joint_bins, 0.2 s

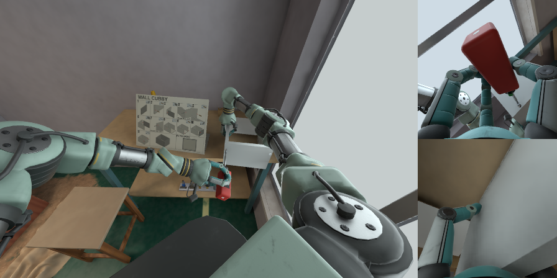R joints 72 47 -59 48 107 -114 -12, 579 -507 859, 1 0 -100, 69 72 1, 7, tips 0 -19 145, 4 6 145, -5 6 144. L joints 102 -12 -130 90 28 33 40, 303 -277 928, -46 -76 -46, 29 35 -89, 24, tips 0 47 145, 7 -4 141, -1 -4 145. Torso joints 335. Base. Head -34 40. Camera 92 -47 1379, 63 -43 -65, -57 -82 0

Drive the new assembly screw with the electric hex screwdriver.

128 128 128 128 128 128 128 93 128 128 128 128 128 128 128 128 128 127 129 129 128 125 127 131 59 128 128 128 128 128 128 128 128 128 128 128 128 128 128 128
